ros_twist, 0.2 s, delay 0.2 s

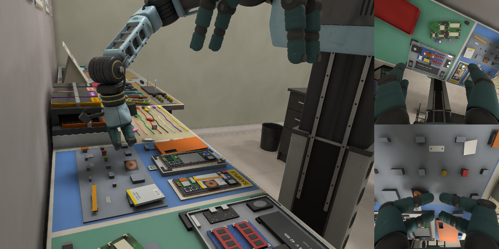R 364 -388 42, -17 7 -98, -34 -94 -1, 7, tips 19 -12 109, 19 12 109, -19 11 109, -19 -12 109. L 449 22 350, 0 0 -100, 0 -100 0, 112, tips 19 66 131, 19 -66 131, -19 -66 131, -19 66 131. Base. Camera 726 201 356, -68 -66 -32, -71 70 7

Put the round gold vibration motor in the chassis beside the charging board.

right_twist: {linear: {x: 0.009, y: -0.001, z: -0.020}, angular: {x: 0.00, y: 0.00, z: 0.00}}
right_gripper: {position: 0.008}
right_thumb: {thumb_x: 0.000, thumb_y: 0.000, thumb_z: 0.000}
right_index: {index_x: 0.000, index_y: 0.000, index_z: 0.000}
right_middle: {middle_x: 0.000, middle_y: 0.000, middle_z: 0.000}
right_ring: {ring_x: 0.000, ring_y: 0.000, ring_z: 0.000}
left_twist: {linear: {x: 0.000, y: 0.000, z: 0.000}, angular: {x: 0.00, y: 0.00, z: 0.00}}
left_gripper: {position: 0.112}
left_thumb: {thumb_x: 0.000, thumb_y: 0.000, thumb_z: 0.000}
left_index: {index_x: 0.000, index_y: 0.000, index_z: 0.000}
left_middle: {middle_x: 0.000, middle_y: 0.000, middle_z: 0.000}
left_ring: {ring_x: 0.000, ring_y: 0.000, ring_z: 0.000}
cmd_vel: {linear: {x: 0.000, y: 0.000}, angular: {z: 0.00}}
